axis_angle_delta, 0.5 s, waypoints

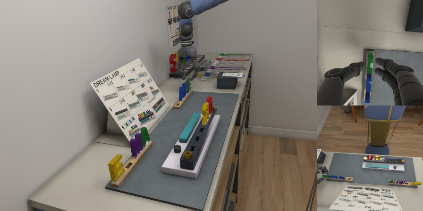R 765 -504 973, -1 0 -100, -100 0 1, 25, tips 0 -25 177, 15 23 178, -15 23 178. Base. Camera 373 836 1392, 37 -84 -39, -92 -37 -9

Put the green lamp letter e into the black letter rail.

position: 0.0 0.0 -1.5; rotation: -0.06 -0.99 0.09 0.1; gripper: 2.6; thumb: 0.0 0.0 0.0; index: 0.0 0.0 0.0; middle: 0.0 0.0 0.0
base: 0.0 0.0 0.0
